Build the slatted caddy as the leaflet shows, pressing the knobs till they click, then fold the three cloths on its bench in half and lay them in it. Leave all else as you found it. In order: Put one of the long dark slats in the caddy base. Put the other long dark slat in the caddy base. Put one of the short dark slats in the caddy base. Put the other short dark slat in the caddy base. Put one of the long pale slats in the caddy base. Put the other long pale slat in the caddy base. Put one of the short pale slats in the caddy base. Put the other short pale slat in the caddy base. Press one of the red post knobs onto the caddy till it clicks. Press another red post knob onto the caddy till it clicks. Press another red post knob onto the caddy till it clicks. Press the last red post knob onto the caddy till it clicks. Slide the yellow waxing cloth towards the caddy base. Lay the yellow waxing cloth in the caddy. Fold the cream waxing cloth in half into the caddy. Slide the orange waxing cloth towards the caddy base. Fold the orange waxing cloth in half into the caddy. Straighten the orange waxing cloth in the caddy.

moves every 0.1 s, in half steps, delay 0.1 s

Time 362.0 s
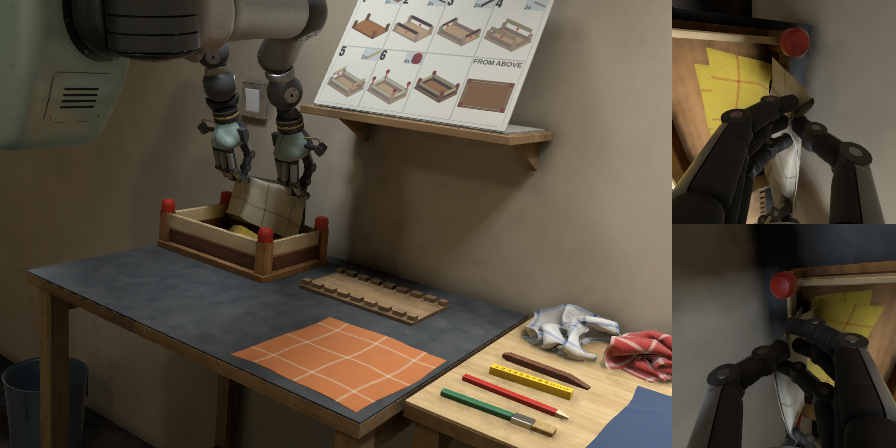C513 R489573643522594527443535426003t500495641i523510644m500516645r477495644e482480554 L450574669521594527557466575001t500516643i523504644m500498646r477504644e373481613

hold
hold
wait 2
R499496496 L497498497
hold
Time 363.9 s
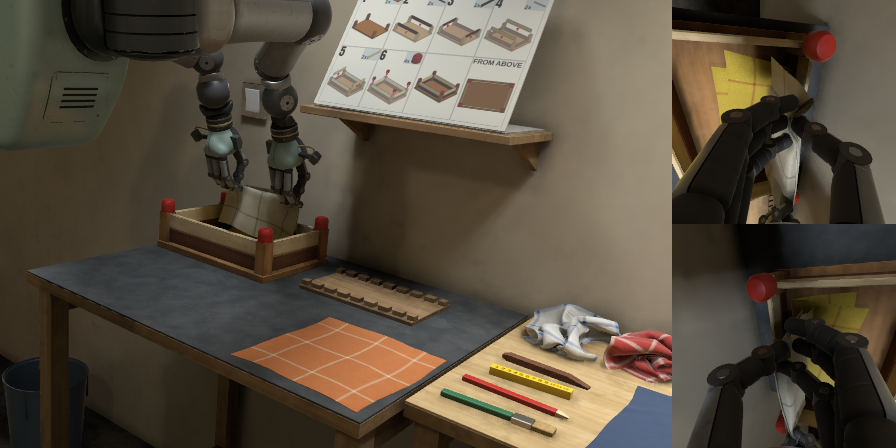C513 R485578639520595525443532425003t500495641i523510644m500516645r477495644e485481553 L446579665519595525557469576001t500516643i523504644m500498646r477504644e369482615

R500512498 L500510500
R502508500 L500510500
R502506498 L500506500
R500502498
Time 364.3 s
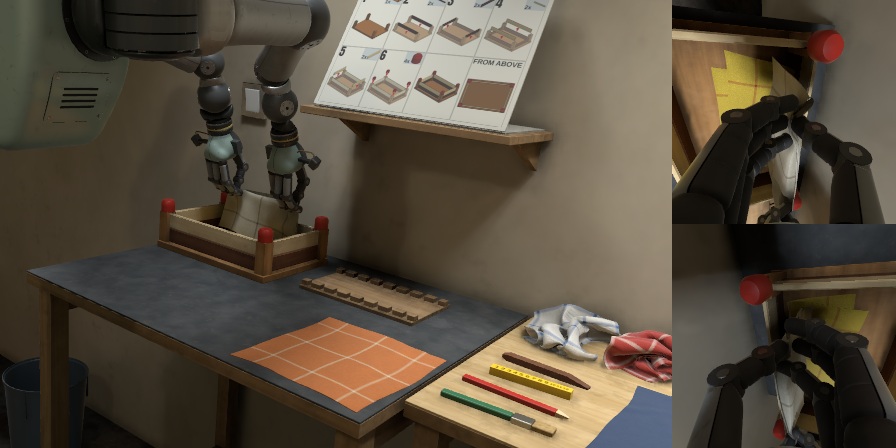C513 R486581639519595524442531424003t500495641i523510644m500516645r477495644e484483553 L446582665519595524557469576001t500516643i523504644m500498646r477504644e371484614

L498498498
hold
hold
hold
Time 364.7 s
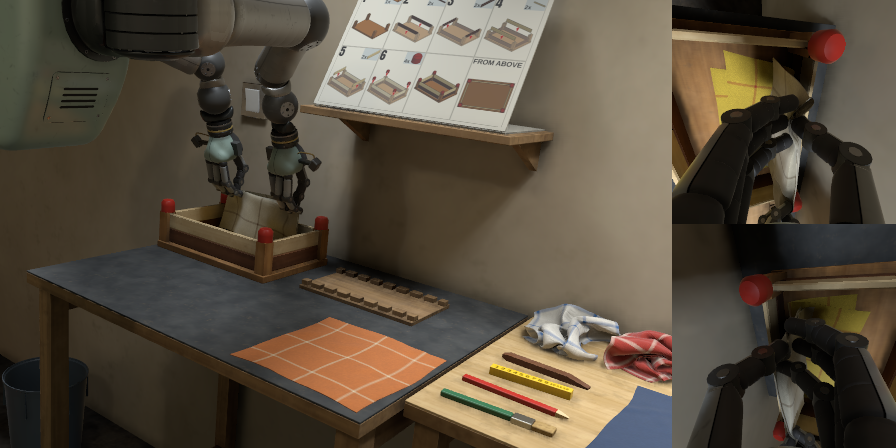C513 R486582639519595524442531424003t500495641i523510644m500516645r477495644e484483553 L446582665519595524557469576001t500516643i523504644m500498646r477504644e371485614

hold
hold
hold
R501488496 L498492498
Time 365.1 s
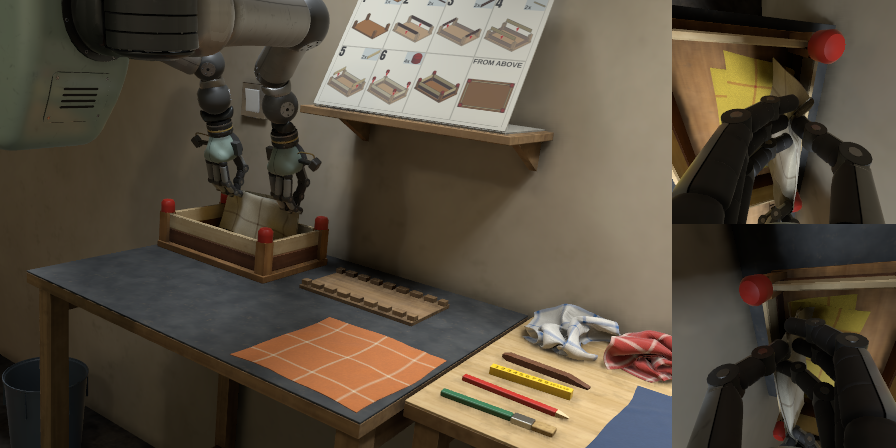C513 R486582639519595524442531424003t500495641i523510644m500516645r477495644e484483553 L446582665519595524557469576001t500516643i523504644m500498646r477504644e371485614

R501478496498500498500 L498484498498500498500
R500470498499500496500 L498478500499500496500
R500466500497500493500 L498476500497500495500
R500468502497502493500 L500478502497500493500
